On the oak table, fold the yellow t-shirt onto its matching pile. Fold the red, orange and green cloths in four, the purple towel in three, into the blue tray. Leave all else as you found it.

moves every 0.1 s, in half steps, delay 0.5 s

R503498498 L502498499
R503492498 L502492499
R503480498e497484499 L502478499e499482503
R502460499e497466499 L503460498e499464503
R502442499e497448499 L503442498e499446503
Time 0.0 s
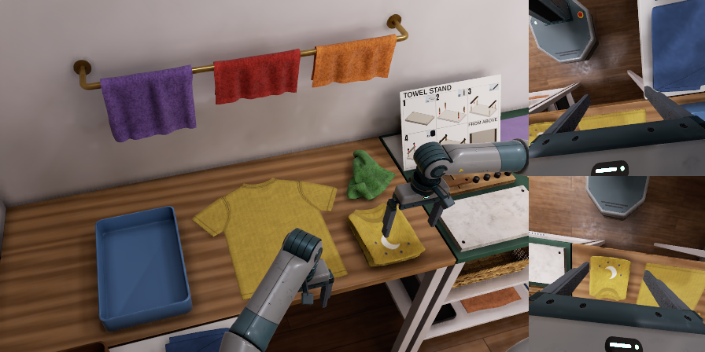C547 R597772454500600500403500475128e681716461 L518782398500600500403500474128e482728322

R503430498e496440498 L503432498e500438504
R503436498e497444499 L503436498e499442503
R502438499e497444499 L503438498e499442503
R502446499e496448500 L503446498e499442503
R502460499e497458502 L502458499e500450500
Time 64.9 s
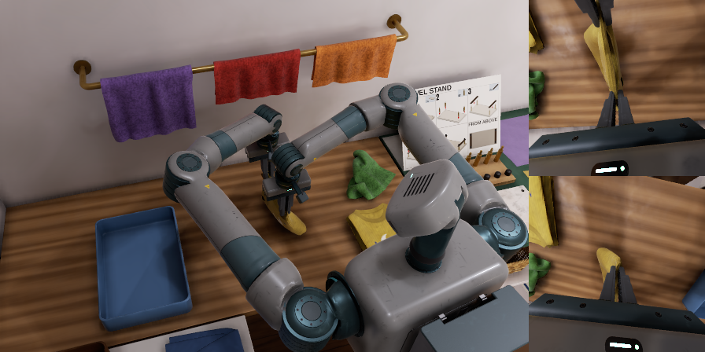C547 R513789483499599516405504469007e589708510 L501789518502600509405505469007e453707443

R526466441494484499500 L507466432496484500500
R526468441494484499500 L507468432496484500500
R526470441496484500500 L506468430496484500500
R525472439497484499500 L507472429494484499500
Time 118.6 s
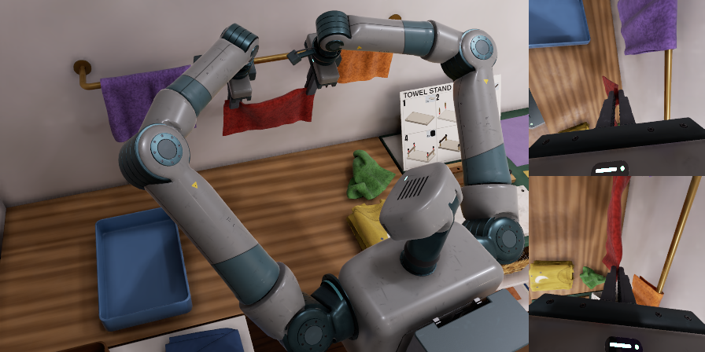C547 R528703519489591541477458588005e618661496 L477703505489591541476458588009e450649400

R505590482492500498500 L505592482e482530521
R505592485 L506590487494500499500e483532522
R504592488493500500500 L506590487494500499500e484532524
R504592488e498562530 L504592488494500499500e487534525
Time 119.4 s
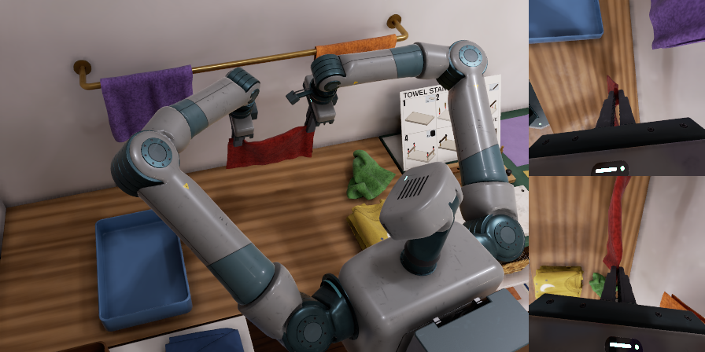C547 R530734514492594533476466591005e619673504 L478734500491594533476466591009e444657404

R505590490494500499500 L504590488494500499500e485548533
R505590490494500499500 L504590488e476564534
R505592490494500499500 L505592490e475568532
R504592488 L502592489497500499500e482562531
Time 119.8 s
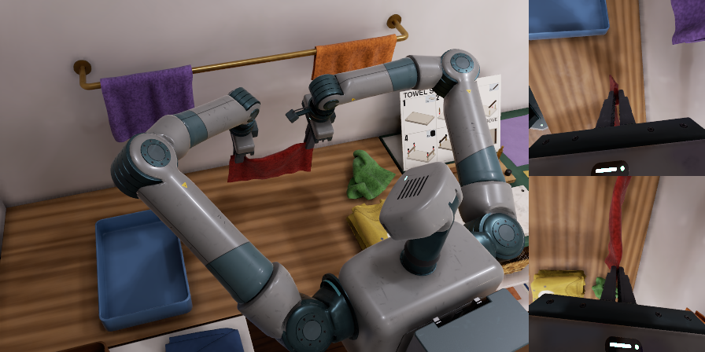C547 R530749513492595530476469592005e619682508 L479749499492595530475469592010e442662407

R502592489496500500500 L502590489496500498500
R504588488496500500500 L504586488
R504562491 L505562492497500499500
L504534495
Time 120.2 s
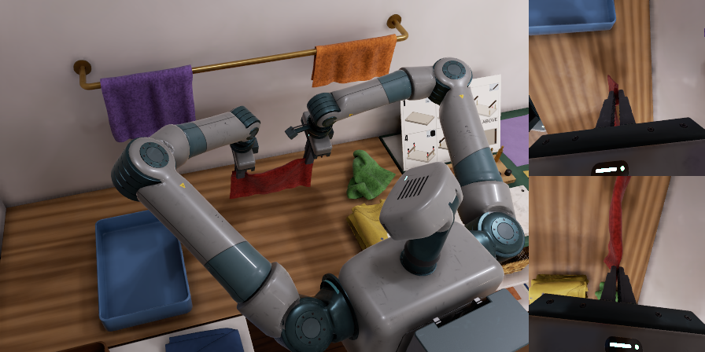C547 R530764511493596528476471593005e618690511 L479764497493596528475471593010e440669411

R502512496 L502512496
hold
hold
hold
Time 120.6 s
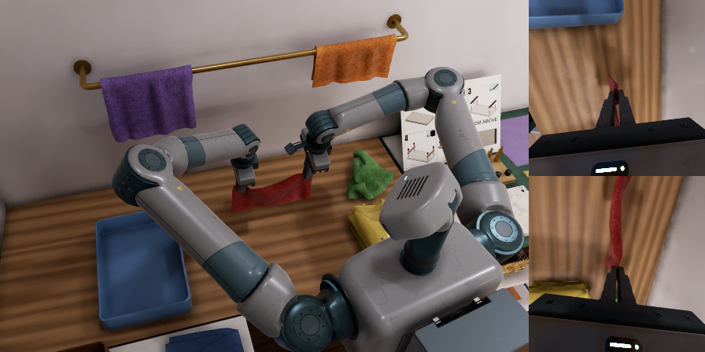C547 R531779510493596526475473593005e617699513 L479779496493596526475473593010e437678416

hold
hold
L502498499
hold
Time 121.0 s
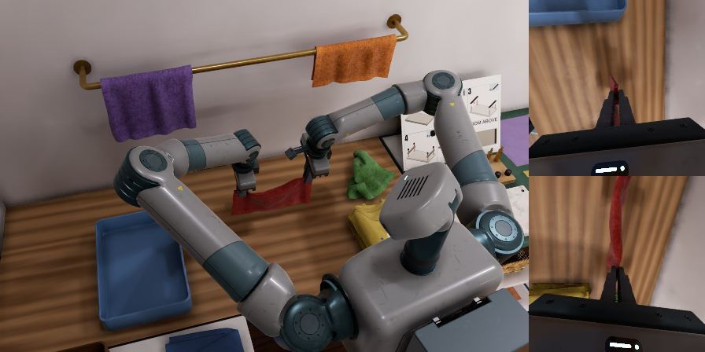C547 R531782509493597525476474593005e616702514 L480782496493596525475474593010e437680417

hold
L502498499
hold
hold
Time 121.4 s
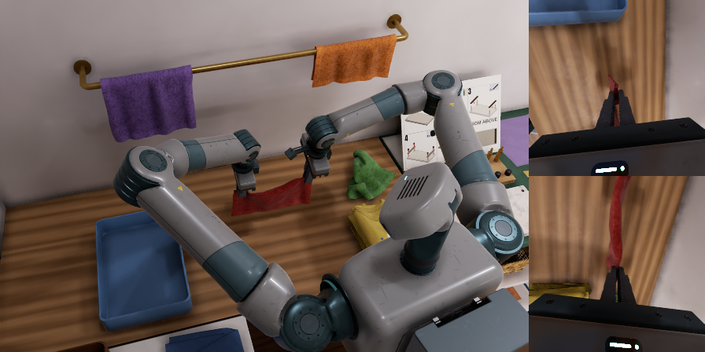C547 R531782510493597525475474593005e616702514 L479782496493597525475474593010e437680417

L502498499
hold
hold
hold
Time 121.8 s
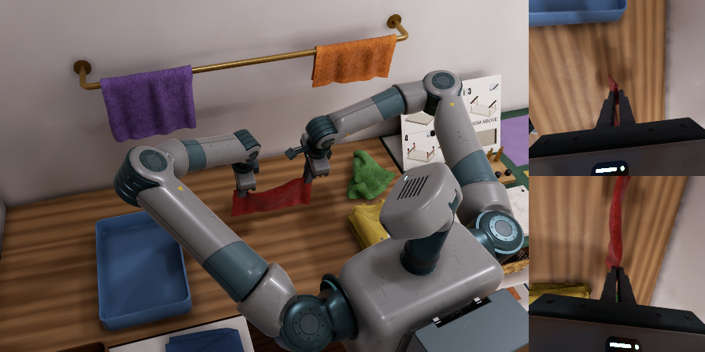C547 R531782509493597525475474593005e616702514 L479782496493597525475474593010e437680417

hold
hold
R502514499 L502514499e492524505
R502530499503500501500 L502530499503500501500e484544508
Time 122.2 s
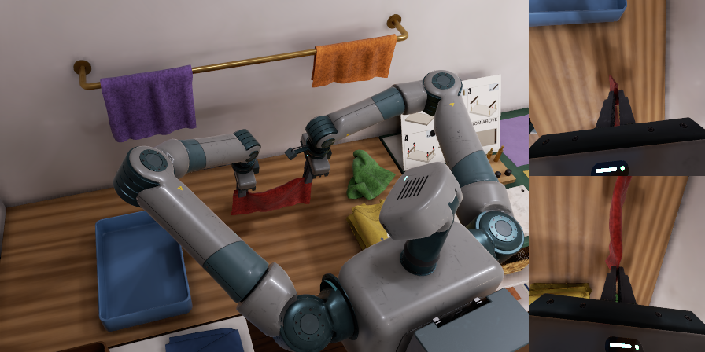C547 R531782509493597525475474593005e616702514 L479782496493597525475474593010e437680417

R501544497506500501500 L501544497506500501500e482550509
R501548494506500501500 L501546494508500502500
R505546485508500502500 L504546488508500502500
R508542479509500504500 L508542479511500502500
R509540473511500502500 L509540473511500502500
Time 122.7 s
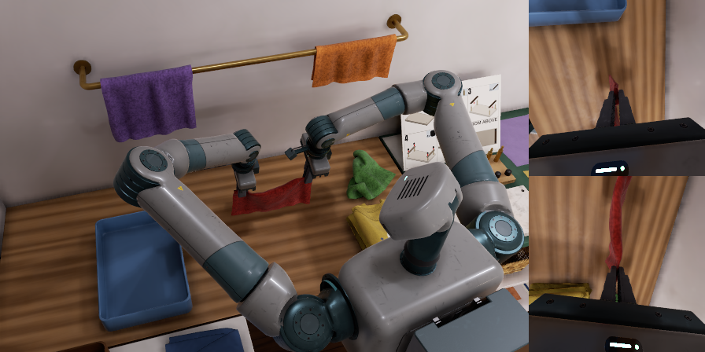C547 R531782509493597525475474593005e616702514 L480782496493596525475474593010e437681418

R510540470511500502500 L510538470511500502500
R509538469511500502500 L510538468511500502500e480544494
R509538466509500504500 L509538466509500504500e473558491
R511536465509500504500 L511536465508500502500
